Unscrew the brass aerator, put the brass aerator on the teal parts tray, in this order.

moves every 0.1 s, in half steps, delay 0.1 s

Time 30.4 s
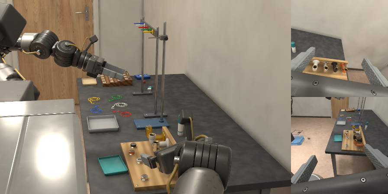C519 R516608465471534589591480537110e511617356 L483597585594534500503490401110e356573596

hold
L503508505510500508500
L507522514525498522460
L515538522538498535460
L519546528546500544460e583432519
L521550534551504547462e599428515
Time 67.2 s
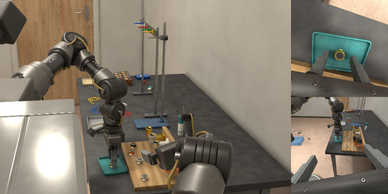C519 R517605465471534589591480537110e511614356 L473683582500600500474500597050e432578611

R499450498e501452502 L499448498e497452499
R502452499e500454500 L500452500e497454499
R500460500e500460500 L500460500e500460500
R500462500e500462500 L500462500e500462500
R500462500e500462500 L500462500e500462500
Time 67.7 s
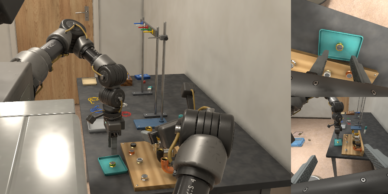C519 R516592465471534589591480537110e511602356 L473670582500600500474500597050e432567612

R500462500e500462500 L500462500e500462500
R500462500e500462500 L499462498e500462500
R500464500e500464500 L499464498e500462500
R500466500e500466500 L500466500e500464500
R500472500e499470498 L500472500e503468501
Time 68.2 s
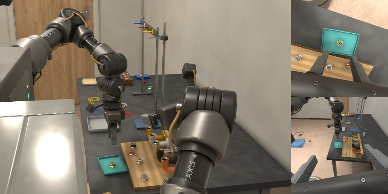C519 R516583465471534589591480537110e511592356 L473661582500600500474500597050e432556611

R500482500e496476498 L500482500e506474501
Le506488501
hold
hold
hold
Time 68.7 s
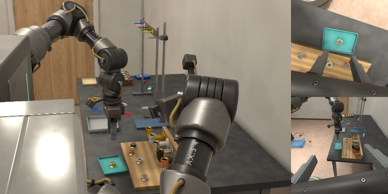C519 R516579465471534589591480537110e510587356 L473656582500600500474500597050e433551612

hold
hold
hold
hold
hold
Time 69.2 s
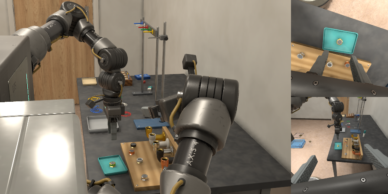C519 R516578465471534589591480537110e510587356 L473656582500600500474500597050e433551612

hold
hold
hold
hold
hold
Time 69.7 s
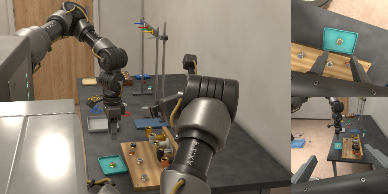C519 R516578465471534589591480537110e510587356 L473656582500600500474500597050e433551612

done
